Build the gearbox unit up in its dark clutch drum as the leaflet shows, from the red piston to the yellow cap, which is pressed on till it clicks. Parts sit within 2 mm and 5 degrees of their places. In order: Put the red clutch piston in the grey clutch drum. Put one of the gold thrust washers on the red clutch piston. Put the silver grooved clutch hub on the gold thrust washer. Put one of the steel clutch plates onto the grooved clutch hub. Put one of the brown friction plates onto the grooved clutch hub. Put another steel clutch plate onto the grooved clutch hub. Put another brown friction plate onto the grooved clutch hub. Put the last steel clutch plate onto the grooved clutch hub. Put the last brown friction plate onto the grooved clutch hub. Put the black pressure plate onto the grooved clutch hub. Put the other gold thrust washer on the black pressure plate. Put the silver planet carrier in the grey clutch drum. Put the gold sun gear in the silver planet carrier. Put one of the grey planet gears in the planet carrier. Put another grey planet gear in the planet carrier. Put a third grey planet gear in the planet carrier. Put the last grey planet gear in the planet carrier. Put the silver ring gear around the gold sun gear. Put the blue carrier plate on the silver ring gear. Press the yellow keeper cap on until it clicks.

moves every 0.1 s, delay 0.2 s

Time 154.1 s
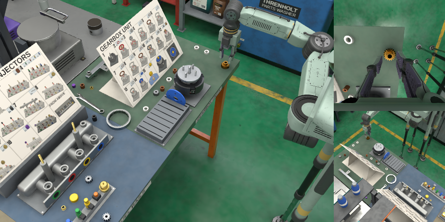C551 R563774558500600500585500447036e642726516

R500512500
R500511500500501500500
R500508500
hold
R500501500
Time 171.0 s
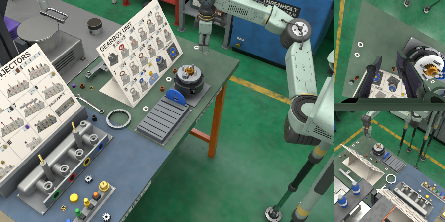C551 R534751551500600500486500401038e615709516

B541476500
B547473501
B551470501
B554468501
B554468500
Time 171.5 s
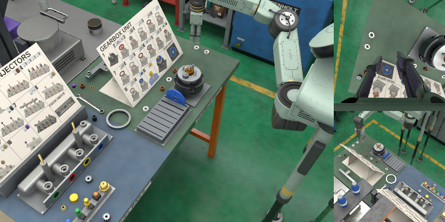C551 R525751569500600500486500401038e605709533

B552469500
B546472500
B540476501
B531482501
B522487500
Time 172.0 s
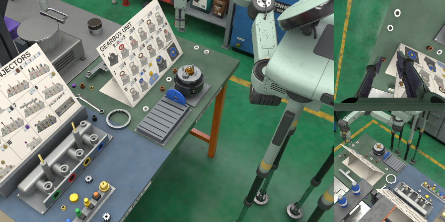C551 R508751601500600500486500401038e587709567

B512493500
hold
hold
hold
hold
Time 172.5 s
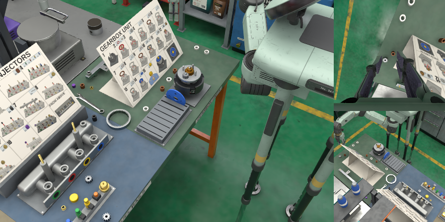C551 R503751609500600500487500401038e584709573

hold
hold
R507500499500501500500
R515500498500502500500
R529500497500504500500
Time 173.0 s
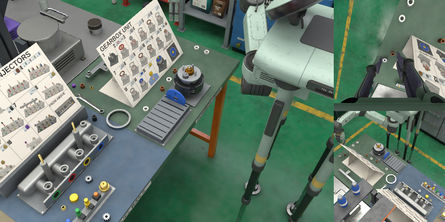C551 R504751608500600500486500401038e585709573

R539500495500506500500e539496494
R540503495500508500500e540500494
R533506497499509500500e531511499
R516512502499510500500e514514503
R496517506499510499500
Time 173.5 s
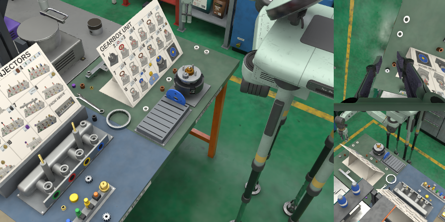C551 R522752606499600500474500403038e604711571

R475520508500509499500
R461523511500509500500
R452525513500509500500e454510510
R448526514501509500500e448511508
R449524512501508500500e449514505
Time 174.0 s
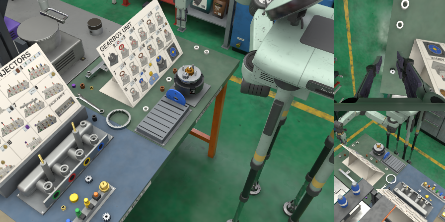C551 R508764611500600499457499410038e590717576

R456522511501507500500e455515502
R470515508501505501500e470509500
R481509505501503501500
R492503502
hold
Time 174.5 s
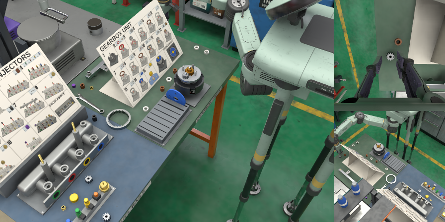C551 R489773616501600499447500415038e570722578

R500500501
hold
hold
hold
R500505500500501500500
R500511500
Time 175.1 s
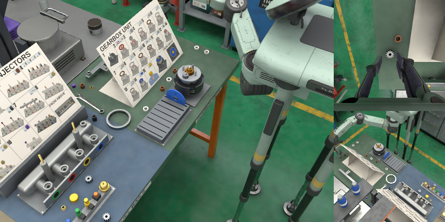C551 R488774617500600500447500415038e569723577

R500516500
R500517500500501500500
R500514499
R500510499
R500505500
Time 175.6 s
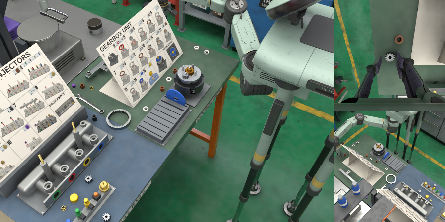C551 R488780617500600500446500416038e569726578

hold
hold
R500499500500500500462
hold
hold
hold
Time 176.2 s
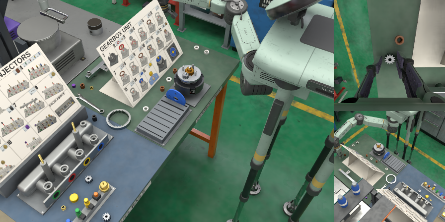C551 R488782617500600500446500416038e570727579

hold
hold
hold
hold
hold
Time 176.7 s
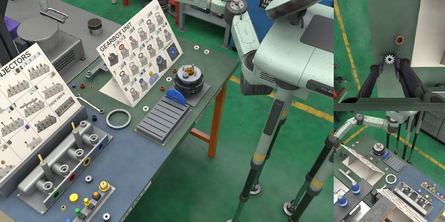C551 R488782617500600500446500416025e570727579

hold
R500494500
R500485500e498490497
R502470500e498483495
R505458498500501500500e500480494
R516453495500503500500e512477494
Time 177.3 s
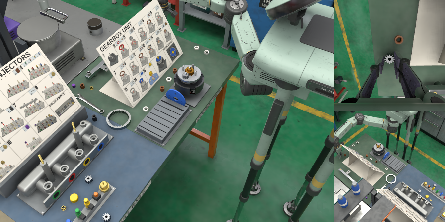C551 R488778617500600500446500416025e569723578

R528457492500506500500e526476495
R543469488500510500500e544479496
R553483485499512500500e556484494
R559492483499514500500e561488491
R557494480498515499500
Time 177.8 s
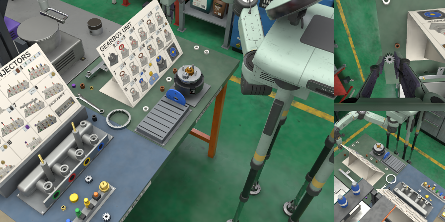C551 R503757612499600501436501423025e588712574

R546489476498515499500e546500490
R532481472499516499500e532506494
R515474472499515499500e514502497
R501471473499513499500e499496499
R494477480499509499500e493495500
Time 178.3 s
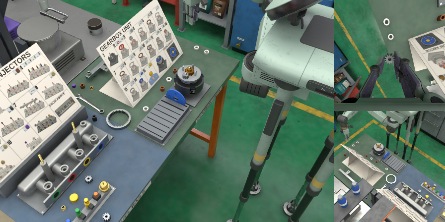C551 R526751600499600501419500442025e609711570

R493485487499505500500e492501503
R496493495e495504503
R499498499500501500500
hold
hold
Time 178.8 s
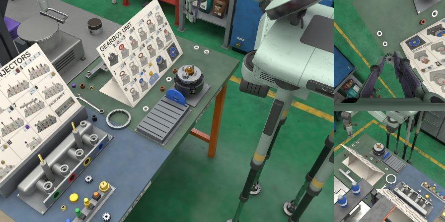C551 R525740591500600500411500454025e607710570

hold
Re498507504
Re495514508
hold
hold
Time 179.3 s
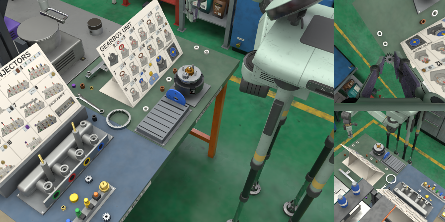C551 R525740591500600500411500454025e606713572

hold
B499501500
B498505500
B496510500
B494516500
B492521501
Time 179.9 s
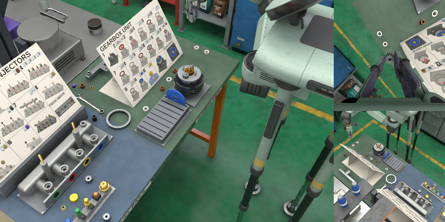C551 R524740590500600500411500454025e605714570

B490526501
B488530501
B486535500
B485538500
B485539501
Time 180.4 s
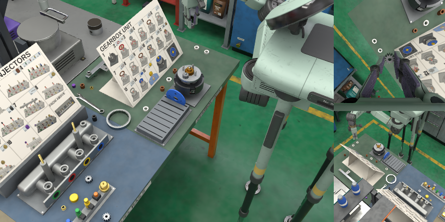C551 R522740575500600500411500454025e602714554

B484540501
B484541501
B484541501
B485539501
R500501501 B485538501
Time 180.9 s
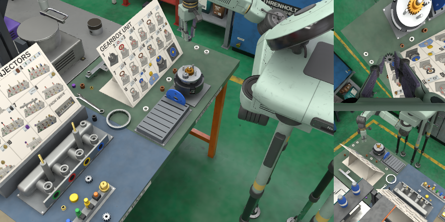C551 R517740551500600500411500454025e598714530

B486535501
B487532501
B489528500
B492523500
B494518500
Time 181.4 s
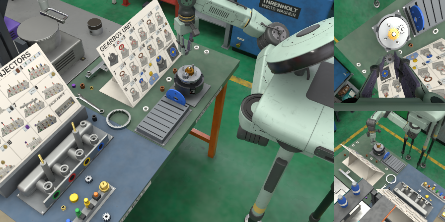C551 R513740532500600500411500454025e595714513

B495512500
B497506500
hold
hold
hold
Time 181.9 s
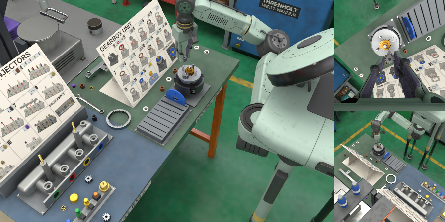C551 R512740523500600500411500454025e593714504

hold
hold
hold
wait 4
R500502500
R499503501
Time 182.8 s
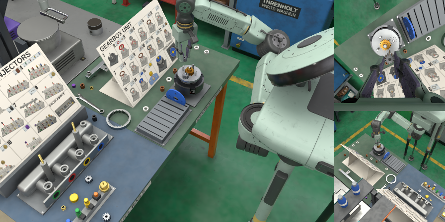C551 R512740523500600500411500454025e593714504

R499504501
R500505500
R500506500
R500505500
R500505500
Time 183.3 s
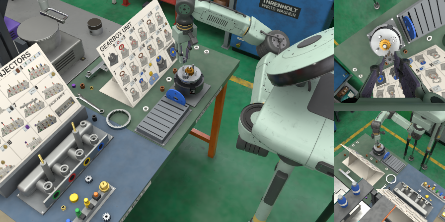C551 R512743523500600500411500454025e594715505

R500505500
R500505500
R500505500
R500505500500499500500
R500505500
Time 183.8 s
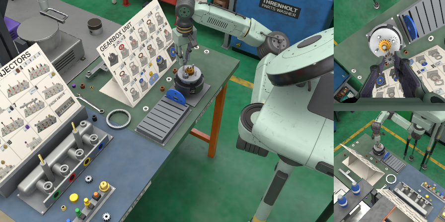C551 R512745523500600500411500454025e594716505

R500505500
R500505500
R500505500
R500505500
R500505500
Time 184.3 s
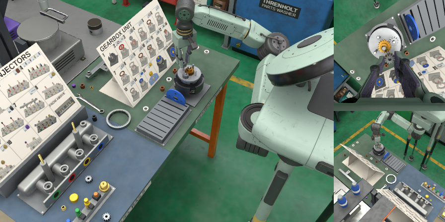C551 R512748523500600500412500453025e595718506

R500505500
R500505500e503496498
R500505500e504492496
R500505500e503492496
R500505500e503495497
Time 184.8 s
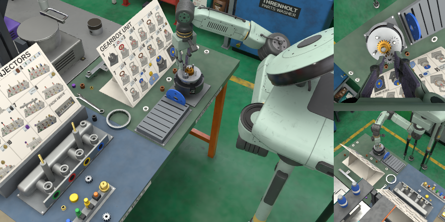C551 R512751523500600500412500453025e596718505

R500504500e502496498
R500503500
hold
R500501500
hold
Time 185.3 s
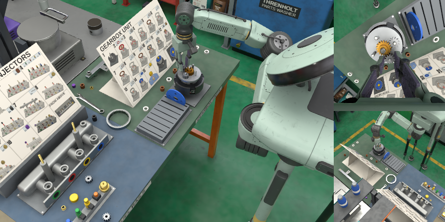C551 R512753523500600500412500453025e597716504

hold
R500500500500500500510
R500500500500500500507
hold
hold
hold
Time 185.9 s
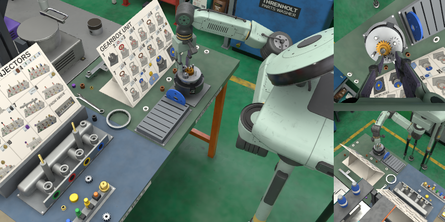C551 R512754523500600500412500453033e597716504

hold
hold
hold
R500493500
R500485499500500500506
R498475496
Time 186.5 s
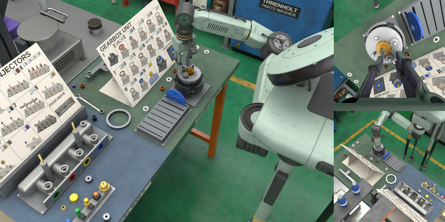C551 R512753523500600500412500453032e597716504

R493470491
R485477479500499500500e485483496
R476489468500498500500e482486498
R469498458500497500500e476489500
R465502452499497500500e472490500
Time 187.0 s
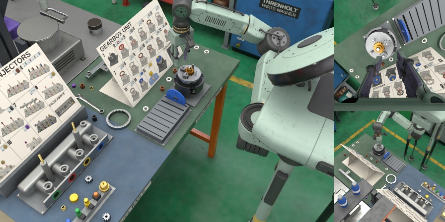C551 R505741514500600500413500452038e590709503

R463504449499497500500e466490499
R462504448500496500500e462494500
R463504449500496500500e455505504
R464504451499497501500
R463504450499497501500
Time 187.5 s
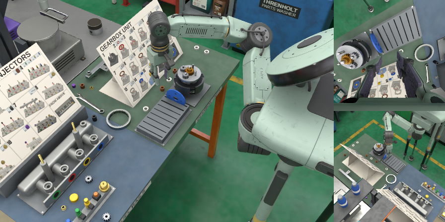C551 R485742488501600501416501446038e570705504

R462504448500497500500e447504494
R463504449500497500500e446507491
R462504449499497501500e449501484
R464504451500497501500e454496479
R463503449500496501500e451499475
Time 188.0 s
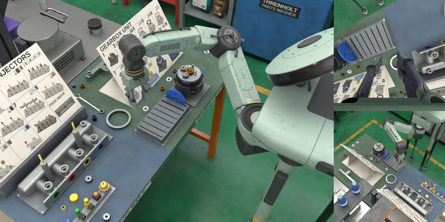C551 R466745463501600500419501442038e547707501

R462504449500496501500e447510474
R462504449500497501500
R463504450500497501500
R463504450500497501500
R463504450499497501500e462503457
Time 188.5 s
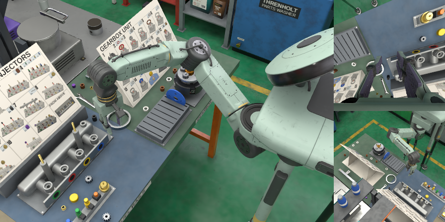C551 R443747432501600501423501436038e514709482

R463504452499497501500e466502454
R468506457500497501500
R475511467500497502500
R483523480
R491536491e493515500
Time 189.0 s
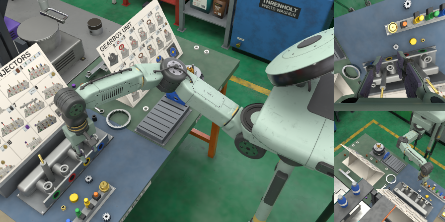C551 R427750409501600500426501432038e498711462

R496544499e497516509
R499544501
R500534501
R500520501
R500509501500500500500
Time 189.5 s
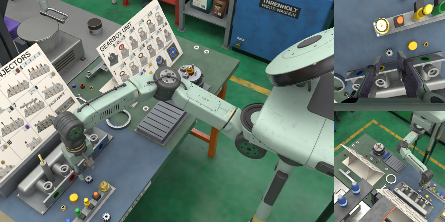C551 R423770405500600500427500432038e493720461

hold
R500500500
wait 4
R500503500500497500500
R500506501500493500500
R500509501500487500500
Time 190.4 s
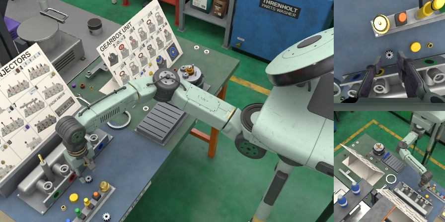C551 R423774405500600500428500430038e493723462

R500512501500484500500
R500512500500487500500e499506502
R500511500500492500500e499503501
R500510500500496500500e499502500
R500509500
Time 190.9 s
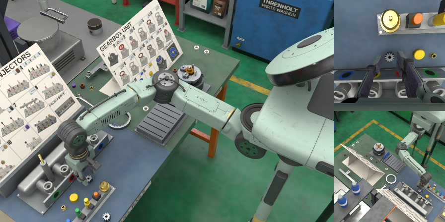C551 R423779406500600500445500417038e492726463

R500505500
hold
hold
R500500500500500500462
hold
hold
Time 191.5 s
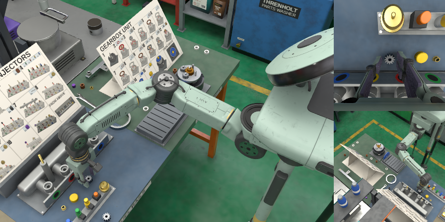C551 R423782406500600500446500416038e492727464

hold
hold
hold
hold
hold
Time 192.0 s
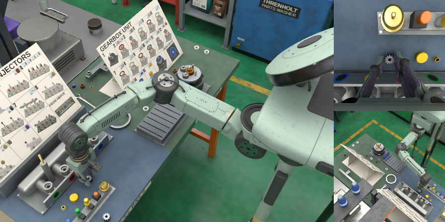C551 R423782406500600500446500416025e492727464

hold
hold
R500493500
R500485500
R500470500
R500458500
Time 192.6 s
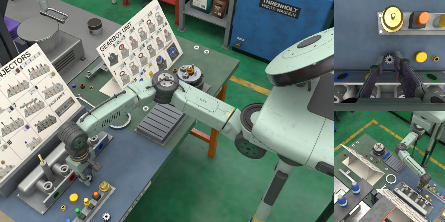C551 R423779406500600500446500416025e492726463

R500448500e503474488
R502445502e504473488
R509454509500499500500e509478500
R516469518500497500500e514484514
R526481530500496499500e521490530
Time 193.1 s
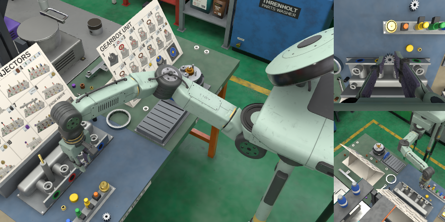C551 R425754407500600500447500415025e495714460

R535490540500495499500e529494543
R540495545500494499500e535498548
R541496545500494499500e537500545
R541496546500494499500e540502542
R542496547500494498500e542504539
